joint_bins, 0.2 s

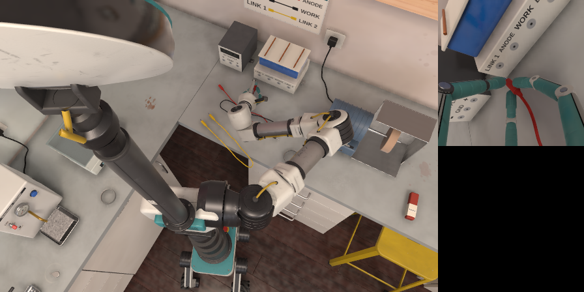R joints 82 42 -123 118 6 -78 -61, 648 -169 971, 81 -15 -56, -55 12 -83, 12, tips 0 -15 199, 9 4 202, -10 6 202. Torso joints 451. Base. Camera -176 -207 2282, 37 12 -92, 11 -99 -8

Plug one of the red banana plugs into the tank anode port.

122 121 132 119 138 113 138 15 128 128 128 128 128 128 128 128 128 128 128 128 128
